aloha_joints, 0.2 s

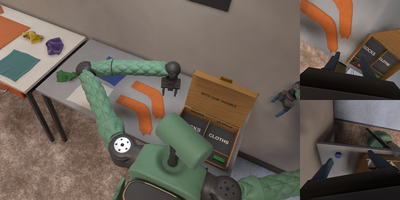R joints 89 59 -84 86 -73 93 -82, 831 -437 1007, -11 29 -95, -94 -34 0, 107. L joints 96 55 -81 129 -79 98 -85, 579 198 1081, 0 0 -100, 34 -94 0, 60. Torso joints 620. Base. Camera -404 -72 2258, 58 23 -78, 42 -91 4
[1.682, 0.965, -1.417, 2.254, -1.372, 1.714, -1.486, 0.55, 1.555, 1.026, -1.465, 1.493, -1.276, 1.615, -1.430, 0.97, 0.620, 0.000, 0.000, 0.000]

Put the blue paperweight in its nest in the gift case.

[1.681, 0.965, -1.417, 2.254, -1.373, 1.714, -1.486, 0.55, 1.537, 0.987, -1.465, 1.489, -1.286, 1.590, -1.402, 0.86, 0.620, 0.000, 0.000, 0.000]
